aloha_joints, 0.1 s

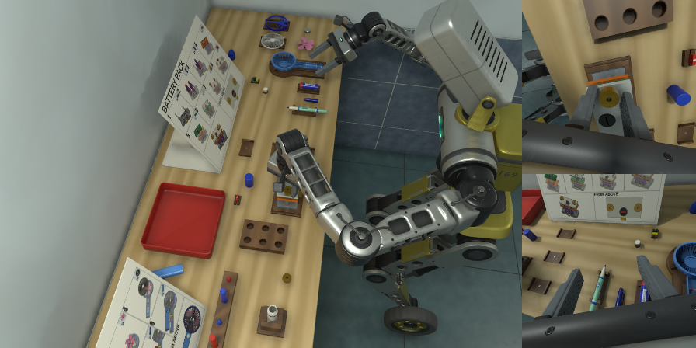R joints 9 56 13 129 -115 74 8, 458 -300 171, 76 31 -57, 38 -93 0, 72. L joints 89 34 -81 89 -91 98 120, 486 148 106, 0 0 -100, 91 -42 0, 32. Torso joints 332. Base. Camera 428 859 1224, 10 -55 -83, -99 -17 -1
[1.554, 0.590, -1.419, 1.559, -1.585, 1.714, 2.100, 0.29, 0.163, 0.975, 0.230, 2.253, -1.999, 1.286, 0.147, 0.65, 0.332, 0.000, 0.000, 0.000]

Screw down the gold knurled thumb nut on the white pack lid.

[1.552, 0.591, -1.421, 1.560, -1.586, 1.710, 2.589, 0.29, 0.159, 0.973, 0.231, 2.253, -2.001, 1.283, 0.145, 0.65, 0.333, 0.000, 0.000, 0.000]
